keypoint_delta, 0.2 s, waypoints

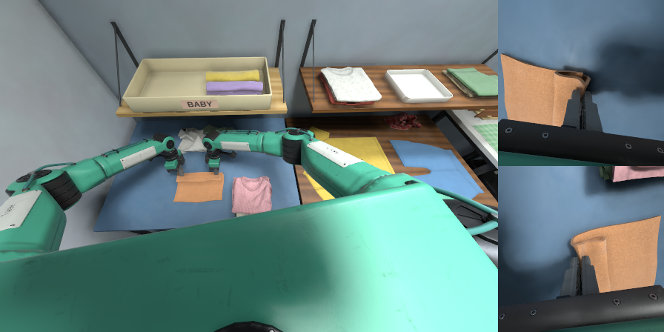R -171 776 410, -7 97 -23, 4 -23 -97, 4. L -352 776 402, 9 97 -22, -3 22 98, 4. Base. Camera 807, 0 87 50, 100 0 0

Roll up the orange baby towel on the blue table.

R502487472500503535500508525 L500489472500501535500507525 B500500500
